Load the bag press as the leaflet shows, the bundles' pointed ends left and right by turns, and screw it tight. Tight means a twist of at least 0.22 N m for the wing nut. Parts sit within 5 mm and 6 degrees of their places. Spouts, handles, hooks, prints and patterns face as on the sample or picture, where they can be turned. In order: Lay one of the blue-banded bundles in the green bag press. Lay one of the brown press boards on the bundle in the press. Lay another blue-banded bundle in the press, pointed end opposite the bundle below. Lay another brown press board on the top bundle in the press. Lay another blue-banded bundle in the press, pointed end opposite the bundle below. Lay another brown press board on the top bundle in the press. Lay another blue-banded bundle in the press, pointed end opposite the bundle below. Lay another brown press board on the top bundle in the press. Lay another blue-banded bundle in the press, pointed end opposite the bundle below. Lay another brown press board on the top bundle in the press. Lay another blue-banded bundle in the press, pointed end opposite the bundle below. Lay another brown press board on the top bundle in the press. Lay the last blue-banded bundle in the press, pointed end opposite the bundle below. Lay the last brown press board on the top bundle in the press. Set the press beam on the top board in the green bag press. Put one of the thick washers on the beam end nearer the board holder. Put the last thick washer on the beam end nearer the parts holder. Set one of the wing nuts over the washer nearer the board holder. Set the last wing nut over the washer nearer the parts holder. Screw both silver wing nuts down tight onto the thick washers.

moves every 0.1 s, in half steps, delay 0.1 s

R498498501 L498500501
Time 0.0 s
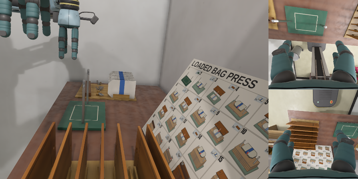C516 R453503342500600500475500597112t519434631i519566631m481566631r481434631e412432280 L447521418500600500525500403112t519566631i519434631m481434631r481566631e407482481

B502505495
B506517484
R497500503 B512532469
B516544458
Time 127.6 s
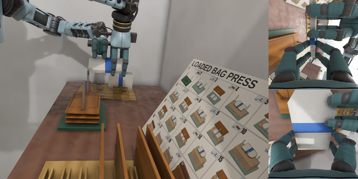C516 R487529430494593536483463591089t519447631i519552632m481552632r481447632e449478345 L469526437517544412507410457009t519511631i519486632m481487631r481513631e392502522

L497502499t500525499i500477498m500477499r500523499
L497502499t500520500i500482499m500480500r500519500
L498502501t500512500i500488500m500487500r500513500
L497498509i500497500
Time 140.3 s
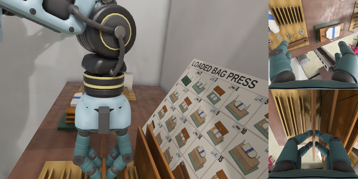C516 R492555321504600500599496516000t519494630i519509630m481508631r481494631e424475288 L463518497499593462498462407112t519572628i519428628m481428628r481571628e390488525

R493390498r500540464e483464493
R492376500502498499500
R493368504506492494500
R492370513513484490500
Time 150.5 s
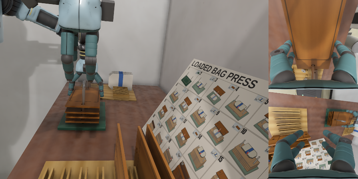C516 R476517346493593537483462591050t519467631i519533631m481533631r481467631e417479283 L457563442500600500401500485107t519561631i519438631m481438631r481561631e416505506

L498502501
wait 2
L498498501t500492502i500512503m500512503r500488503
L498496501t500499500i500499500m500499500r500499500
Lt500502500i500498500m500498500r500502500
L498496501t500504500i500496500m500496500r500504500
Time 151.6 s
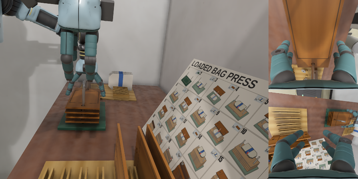C516 R476517346493593537483462591050t519467631i519533631m481533631r481467631e417479283 L457561442500600500401500485112t519570630i519431630m481431630r481569629e416504507

L498476501
hold
hold
hold
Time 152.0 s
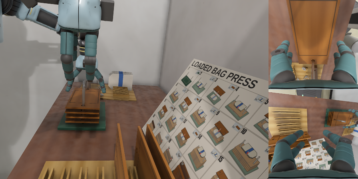C516 R476517346493593537483462591050t519467631i519533631m481533631r481467631e417479283 L457558442500600500401500485112t519569630i519431630m481431629r481569630e416503507

hold
Rt500488500i500512500m500512500r500488500 L499476503t500489502i500514502m500513502r500488502
Rt500476500i500524500m500524500r500476500 L499450503
Rt500474500i500527500m500528500r500473500 L499414503t500488501i500511501m500510501r500490501
Rt500481499 L497388503500496500500t500488500i500511500m500512500r500488500
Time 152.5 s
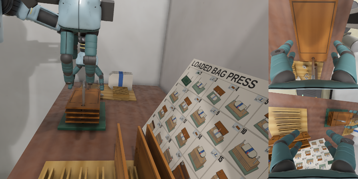C516 R476517346493593537483462591088t519447632i519551632m481551632r481449632e417479283 L457552442501600500401501485099t519558631i519443632m481442631r481559631e417501507

Rm500511499 L500384515502486499500t500489500i500511500m500511500r500489500
L503396530502474499500t500489500i500511500m500511500r500489500
L511430555502464499500t500489500i500511500m500511500r500489500
L517462581502456499500t500489500i500511500m500511500r500489500
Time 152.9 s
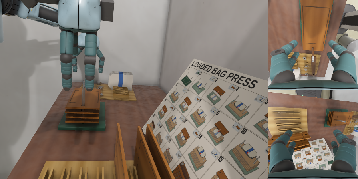C516 R476517346493593537483462591107t519438631i519561631m481561631r481439631e417479283 L458535446501600500403501474075t519545631i519454632m481454631r481547631e417494509

L521486600504450499500t500489500i500511500m500511500r500489500
L522496612504448499500t500488500i500511500m500511500r500489500
L524498618504448499500t500488500i500511500m500511500r500489500
L524498618503448497500t500488500i500512500m500512500r500488500
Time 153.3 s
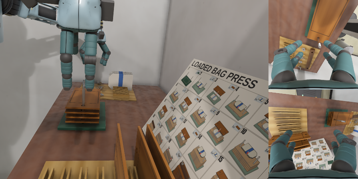C516 R476517346493593537483462591107t519438631i519561631m481561631r481439631e417479283 L462533463501600502415502448048t519531631i519466632m481466631r481535631e409492516

L524500618503450497500t500488500i500512500m500512500r500488500
L524500618505450496500t500494500i500512500m500512500r500487500
L524498618506448498500t500495500i500507500m500506500r500494500
L524498618506448498500i500505500m500506500r500494500
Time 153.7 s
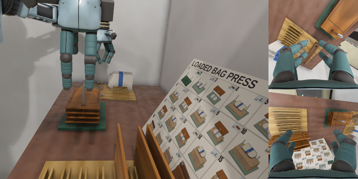C516 R476517346493593537483462591107t519438631i519561631m481561631r481439631e417479283 L466533482502600504433504426026t519520631i519479632m481478632r481522632e402490520

L524502618506448498500t500495499i500506498m500506498r500495498
L524510618505448496500t500499500i500502500m500502500r500497500
L524520618505450496500r500499500
L526530618503450497500i500499500
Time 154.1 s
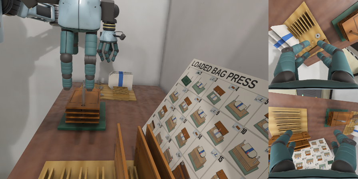C516 R476517346493593537483462591107t519438631i519561631m481561631r481439631e417479283 L470534501501600506457506410019t519518631i519482631m481482631r481518631e398490522

L526538618503450497500t500501500
L526542616505448496500
L523544606505448496500
L518544591505448496500
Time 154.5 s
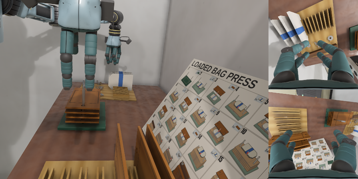C516 R476517346493593537483462591107t519438631i519561631m481561631r481439631e417479283 L475541520500600508485508401021t519518631i519482631m481481631r481519631e399491522

L512544565506452498500
L508542539506458498500
L503536518504470499500
L502526506
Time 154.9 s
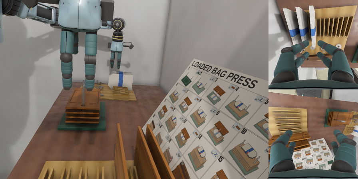C516 R476517346493593537483463591107t519438631i519561631m481561631r481439631e417479283 L477548529498600510509510401021t519519631i519482631m481481631r481519631e401493520

hold
L497506499
hold
hold
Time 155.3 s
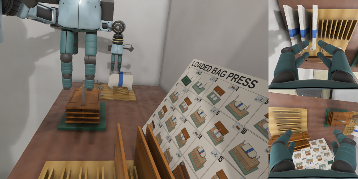C516 R476517346493593537483462591107t519438631i519561631m481561631r481439631e417479283 L477550529498599510512510401021t519519631i519482631m481481631r481519631e401493520

hold
hold
hold
hold
R497500499 L499498496
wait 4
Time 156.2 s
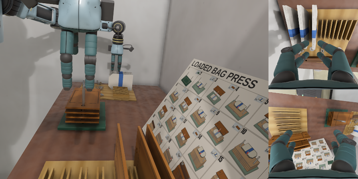C516 R476517346493593537483462591107t519438631i519561631m481561631r481439631e417479283 L477550528498599510512510401021t519519631i519482631m481481631r481519631e401493520

L498510501
L500522500502500499500
L500540500
L499550498
L499550498
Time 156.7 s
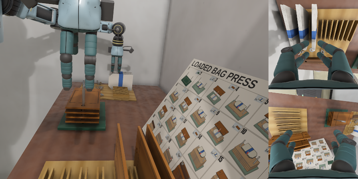C516 R476517346493593537483462591107t519438631i519561631m481561631r481439631e417479283 L477554529498599511512511401021t519519631i519482631m481481631r481519631e402495519

L497540499e507506496
L498524501
hold
hold
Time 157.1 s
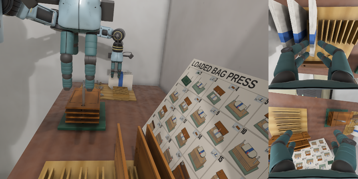C516 R476517346493593537483462591107t519438631i519561631m481561631r481439631e417479283 L477560529498599511512511401021t519519631i519482631m481481631r481519631e402496519

hold
hold
Lt500495500i500505500m500506500r500495500
L496498501
L497498503t500495500m500506500r500494500
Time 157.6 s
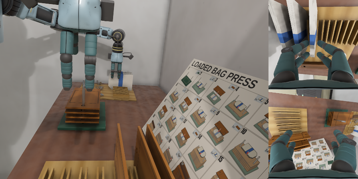C516 R476517346493593537483462591107t519438631i519561631m481561631r481439631e417479283 L477560529498599511512511401015t519515631i519485631m481484632r481516631e402496519

Lt500495500i500505500m500506500r500494500
Lt500495500i500505500m500506500r500495500
Lt500497500m500501500r500497500
R499498504 Lt500493497i500510496m500511495r500489495
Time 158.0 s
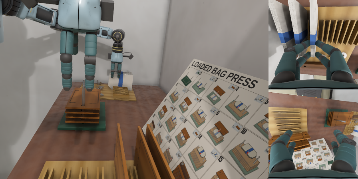C516 R476517346493593537483462591107t519438631i519561631m481561631r481439631e417479283 L477560529498599511512511401009t519512632i519487632m481488632r481512632e402496519

R501498516e511492507 L497498499t500482490i500527484m500529483r500472483
R505498544 L497488499t500472481i500540469m500541467r500459468
R508498573 L497472499t500471480i500542465m500543464r500458465
R511498597 L499436498
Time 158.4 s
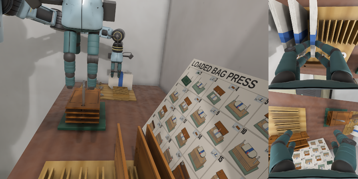C516 R477517352493593537483463591107t519438631i519561631m481561631r481439631e420478285 L477559529498599511512511401004t519509630i519489631m481490631r481510631e402495519

R514496611 L499404496497500499500m500542465
R516496619e571486568 L498376486486500496500t500473482
R517496621 L495368472474498496500
R516496619 L492370446461498495500
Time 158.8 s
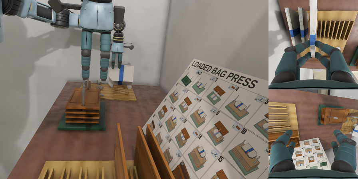C516 R480517370493593536483463591107t519438631i519561631m481561631r481439631e431476295 L477542527500600505512505401004t519509630i519489631m481490631r481510631e400490521

R513496617 L490384419454498493500
R515496615 L487416391451498492500
R515498615 L485450371450498493500
R515498615e546488593 L483478357450498493500
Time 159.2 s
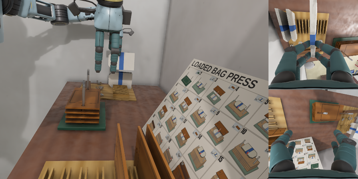C516 R483517389493593536483463591107t519438631i519561631m481561631r481439631e441475308 L476527512505598480513480403004t519509630i519489631m481490631r481510631e398488522

R515498615 L483492350448498493500
R515496615 L482496348448498493500
R515496615 L482498347446498494500
R514496613 L483500346448498493500
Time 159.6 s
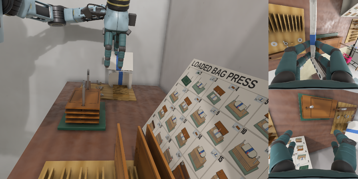C516 R485516408492593536483463591107t519438631i519561631m481561631r481439631e447473325 L474526488508589455512454412004t519509630i519489631m481490631r481510631e394490523

R514496605 L483500346448498493500
R510496585 L483500346447498491500
R506498561 L482500347445498492500
R503506537 L482502348445498492500
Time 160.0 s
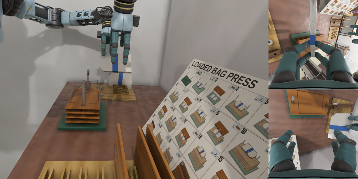C516 R488516424492593536483463591107t519438631i519561631m481561631r481439631e449473340 L472526463512572432511431428004t519509630i519489631m481490631r481510631e392493524

R500516521 L483502352445498492500e504530492
R497536518e502512518 L485502373450498493500e507534489
R493554519e502518518 L487502399456496493500e503532491
R492562521 L492500435467496496500
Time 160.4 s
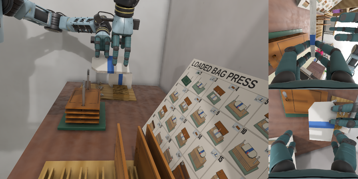C516 R488521427493593537483463591107t519438631i519561631m481561631r481439631e449475343 L470526442515551415508414450004t519509630i519489631m481490631r481510631e392498522

R492556521 L495500464
R494538514 L497498482
L497500490497500499500
hold
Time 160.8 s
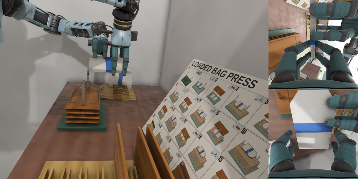C516 R487529431493593537483463591107t519438631i519561631m481561631r481439631e450478345 L469526437517543411508410457004t519509630i519489631m481490631r481510631e392500522

hold
L497498499
hold
hold
Lt500473483i500542464
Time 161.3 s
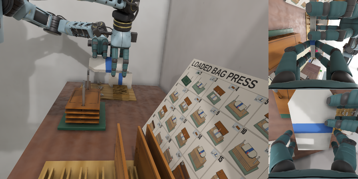C516 R487529431493593537483463591107t519438631i519561631m481561631r481439631e450479345 L469526437517543411507410457004t519509630i519489631m481490631r481510631e392500522

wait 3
Rt500513501i500488500m500488500r500511500
R497496499500498500500
Rt500512500i500488500m500489500r500511500
Rt500499500i500499500m500499500r500501500
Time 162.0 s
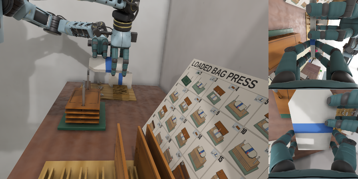C516 R487529431493593537482463591090t519448631i519553631m481553631r481447632e450478346 L469526437517543411507410457004t519509630i519489630m481490631r481510631e392500522

Rt500502501i500494502m500495502r500504502
hold
Rt500507501i500491501m500492501r500508501
hold
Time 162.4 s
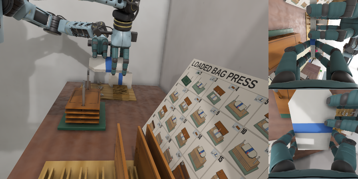C516 R487528431493593537482463591090t519447632i519553632m481552632r481447632e449478346 L469526437517543411507410457004t519509630i519489630m481490631r481510631e392500522

Lt500486493i500525485m500525486r500476486
L497500499t500499500i500499500m500501500r500501500
Lt500502500i500498500m500498500r500502500
Lt500504500i500496500m500496500r500504500
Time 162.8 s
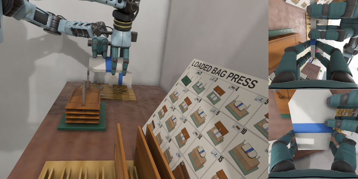C516 R487528431493593537482463591089t519448632i519552631m481552632r481447632e449478346 L469526437517543411507410457007t519511630i519488631m481489631r481512631e392500522

Lt500510500i500490500m500489500r500510500
L499502498t500524500i500477500m500476499r500522500
Lt500519500i500481500m500480499r500519500
L497504499t500512500i500488500m500487500r500513500
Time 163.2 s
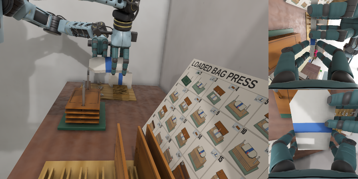C516 R487528431493593537482463591088t519448632i519552631m481552632r481448632e450478346 L469526437517543411507410457036t519526631i519475631m481474631r481525631e392501522

L497500503m500496500
L495496510r500501500
R495498497 L491486526
R493498498499498498500 L488476548502500499500
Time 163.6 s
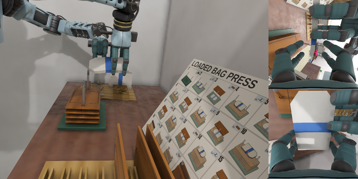C516 R487528431493593537482463591088t519448632i519552631m481552632r481448632e450478346 L469527439517543411507410458050t519533631i519467631m481467631r481533631e391500522

R487498500497490497500 L486472569511502501500
R480498504496478495500 L486472584524506503500
R473498506493464492500 L488478596535510504500
R468498510493456490500 L490480608544512505500
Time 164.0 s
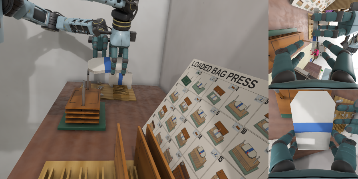C516 R485528431492593535475464590088t519448632i519552631m481552632r481448632e449478347 L467523450515549414507413451050t519533631i519467631m481467631r481533631e387494525

R463498509493452490500 L489482619549514504500
R462498512493450490500 L489482625552514505500
R459498511493450490500e496490526 L487482628552514505500
R459498511493450490500 L487480628552514505500
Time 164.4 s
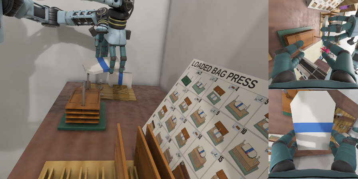C516 R480528433489595528450470581088t519448632i519552631m481552632r481448632e449478350 L466520469508570429504429430050t519533631i519467631m481467631r481533631e387490526

R459498511493450490500 L488482623552512505500
R462498512493452490500 L488482617552512507500e518484497
R460498512492452488500 L490486597546512507500
R459498511492452488500 L492488569537510505500
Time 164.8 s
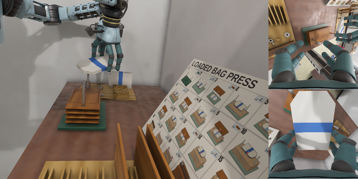C516 R474528435488597521428477565088t519448632i519552631m481552632r481448632e448476354 L464518490502587450501450413050t519533631i519467631m481467631r481533631e389488525

R459498511492450488500 L495492539524506503500
R459498511493450490500
R460502512493450490500 L497498505
R459510511493450490500
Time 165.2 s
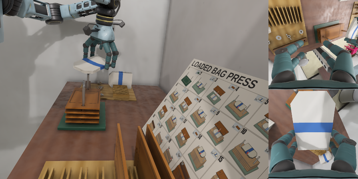C516 R467528437490599513411485544088t519448632i519552631m481552632r481448632e447475358 L463517497499592462498462408050t519533631i519467631m481467631r481533631e390487525

R459526511492450488500
R459548511492450488500
R461568510492452488500e493520525
R465582509493452490500e492526530
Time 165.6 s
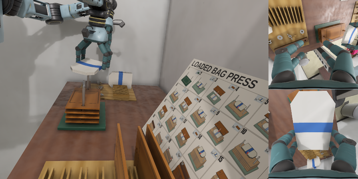C516 R461533439494600506402493517088t519448632i519552631m481552632r481448632e447477362 L463518497499593462498462407050t519533631i519467631m481467631r481533631e390487525

R473588506493452490500e492532528
R480590504493454490500e492534528 L497498497
R488578502495464491500
R492560500496478495500
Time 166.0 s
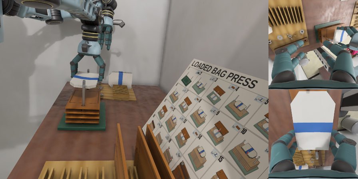C516 R458548441498600501400498491088t519448632i519552631m481552632r481448632e445482366 L463518497499593462498462407050t519533631i519467631m481467631r481533631e390487525

R495538497
hold
hold
hold
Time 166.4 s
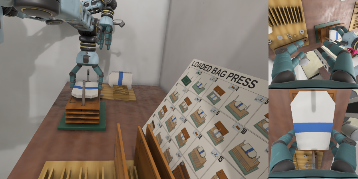C516 R457554441500600500401500485088t519448632i519552631m481552632r481448632e445484367 L463517497499593462498462407050t519533631i519467631m481467631r481533631e390487525

hold
R499506498
R499514498
R497524499502498499500
R497530499
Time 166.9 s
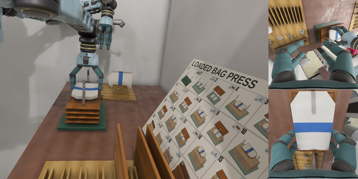C516 R457556441500600500401500485088t519448632i519552631m481552632r481448632e445485367 L463517497499593462498462407050t519533631i519467631m481467631r481533631e390487525

R497528499
R497520497
hold
hold
